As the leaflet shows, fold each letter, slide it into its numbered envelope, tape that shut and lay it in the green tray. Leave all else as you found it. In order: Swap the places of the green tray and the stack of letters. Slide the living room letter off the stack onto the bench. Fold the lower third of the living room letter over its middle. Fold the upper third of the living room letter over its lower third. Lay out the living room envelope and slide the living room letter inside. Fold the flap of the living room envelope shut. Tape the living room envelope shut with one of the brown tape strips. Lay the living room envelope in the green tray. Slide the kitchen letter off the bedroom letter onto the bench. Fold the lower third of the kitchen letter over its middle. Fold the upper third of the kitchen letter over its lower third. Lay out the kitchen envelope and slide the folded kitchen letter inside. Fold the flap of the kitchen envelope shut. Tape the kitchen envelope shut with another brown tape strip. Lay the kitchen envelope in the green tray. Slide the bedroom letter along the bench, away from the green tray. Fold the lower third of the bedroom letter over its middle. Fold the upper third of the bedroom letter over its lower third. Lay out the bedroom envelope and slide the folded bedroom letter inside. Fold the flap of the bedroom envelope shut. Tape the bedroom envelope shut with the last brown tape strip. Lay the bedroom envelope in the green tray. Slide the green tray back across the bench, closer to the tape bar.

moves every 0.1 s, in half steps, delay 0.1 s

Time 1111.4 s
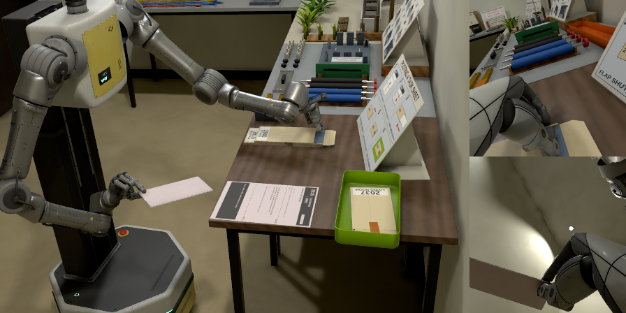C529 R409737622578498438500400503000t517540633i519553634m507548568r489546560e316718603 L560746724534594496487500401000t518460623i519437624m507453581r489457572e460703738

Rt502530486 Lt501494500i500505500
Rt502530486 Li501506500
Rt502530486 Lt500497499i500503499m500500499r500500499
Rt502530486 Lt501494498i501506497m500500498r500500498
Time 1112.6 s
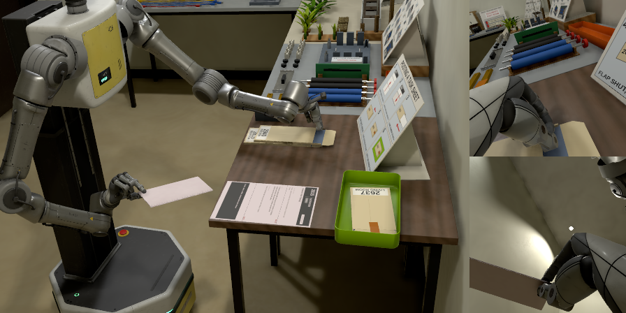C529 R409737622578498438500400503000t517540633i519553634m507548568r489546560e316718603 L560744723534594495487500401000t519454623i519442624m507453573r489456564e460703739

Rt502530486 L495458437500530500500t502487494i503513493r500499498
Rt502530486 L490470411500542500500t502486493i503514492m500499498
Rt502530486 L488480400500546500500t502485493r500499498
Rt502530486 L483488397500548500500t502485493i501515491m500500498
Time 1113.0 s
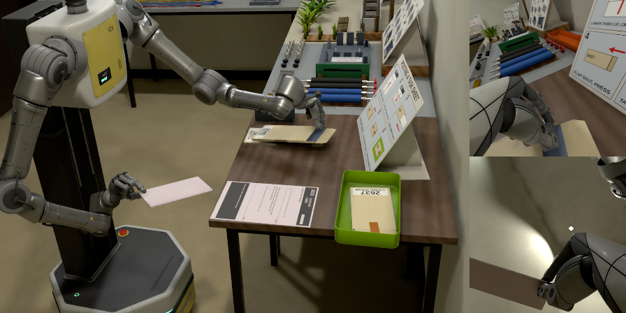C529 R409737622578498438500400503000t517540633i519553634m507548568r489546560e316719603 L558737709532594488465500406000t519454623i521443625m507452570r489455562e460703738

Rt502530486 L477494398498548499500t502484492i503516490r500499499e490506489
Rt502530486 L470498398498548499500t502484492r500499499e490506496
Rt502530486 L464500399498548499500t502484492m500499499e501500510
Rt502530486 L458500402498550499500t502484492e501502513
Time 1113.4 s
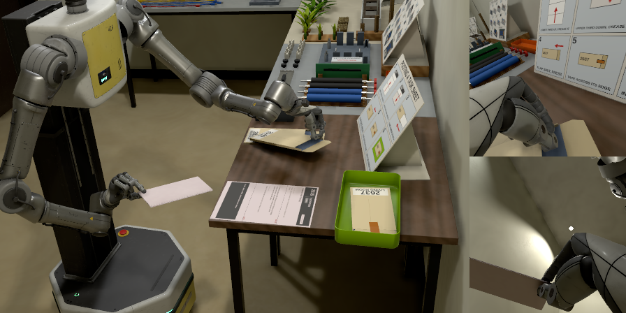C529 R409737622578498438500400503000t517540633i519553634m507548568r489546560e316718603 L553736687526594478435501424000t519454623i519443625m507452568r489453561e458704736

Rt502530486 L453500406497550501500t502484492e496508507
Rt502530486 L445500411499550502500t502484492e489512502
Rt502530486 L438500415499552502500t502484492e488512504
Rt502530486 L432500421497552501500t502484492e487512509
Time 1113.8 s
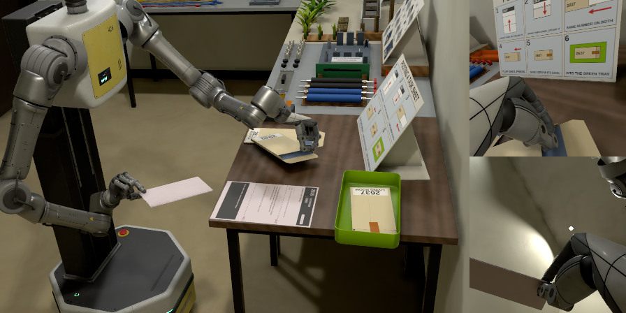C529 R409737622578498438500400503000t517540633i519553634m507548568r489546560e316719603 L542736667517594471413501451000t519454623i519443625m507451568r489453560e457706737

Rt502530486 L430500427497552501500t502484492
Rt502530486 L428500435497550501500t502484492
Rt502530486 L425500443499550502500t502484492
Rt502530486 L422502451499552502500t502484492
